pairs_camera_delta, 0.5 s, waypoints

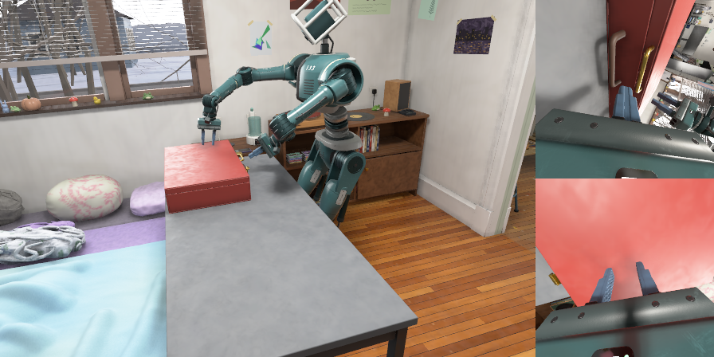R -304 -183 1743, -11 93 36, -95 0 -30, 40. L -80 -113 1681, -84 49 22, -54 -77 -35, 0. Base. Camera 666, -5 -91 -40

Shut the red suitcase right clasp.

R: position x=+1 y=+15 z=-36 rotation rx=-0.2 ry=-2.6 rz=-1.2 | L: position x=+0 y=+0 z=+0 | base forward=-1 left=-4 turn_left=-3.2
